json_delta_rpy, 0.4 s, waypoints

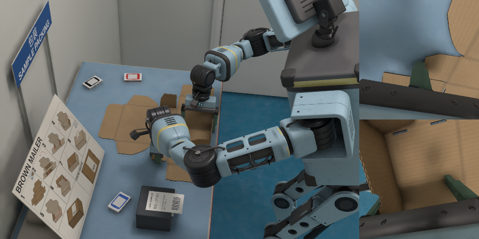R 446 -31 17, -5 26 -96, 98 19 0, 108. L 534 181 13, 1 2 -100, 18 -98 -1, 0. Base. Camera 123 1396 1435, 19 -70 -69, -95 -30 3

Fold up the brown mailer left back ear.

{"right": {"position": {"x": -1.4, "y": 0.0, "z": -13.9}, "rotation": {"roll": -0.6, "pitch": 3.1, "yaw": 0.5}, "grip": 1.00}, "left": {"position": {"x": -0.1, "y": 5.2, "z": 6.1}, "rotation": {"roll": -1.0, "pitch": -0.2, "yaw": -0.3}}, "base": {"forward": 0.1, "left": -0.2, "turn_left": 0.0}}
